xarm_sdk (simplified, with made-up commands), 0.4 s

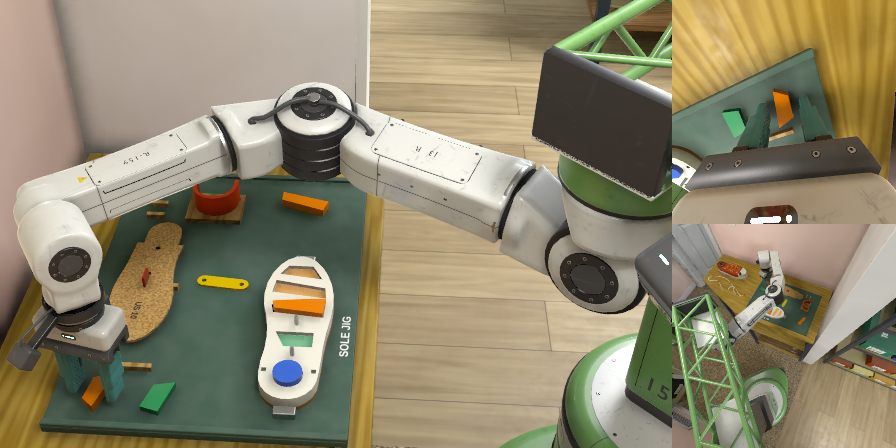R 773 -404 32, 1 1 -100, 50 -87 0, 42. Base. Camera 1080 375 939, -52 -57 -64, -73 68 -1
arm.set_servo_cartesian([773.4, -403.8, 32.4, -179.9, -0.5, 29.8])
arm.set_gripper_position(383)
base.move(0.0, 0.0, 0.0)

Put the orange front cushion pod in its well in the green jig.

arm.set_servo_cartesian([773.6, -403.9, 29.0, -180.0, -0.5, 29.8])
arm.set_gripper_position(166)
base.move(0.3, 0.0, 0.0)
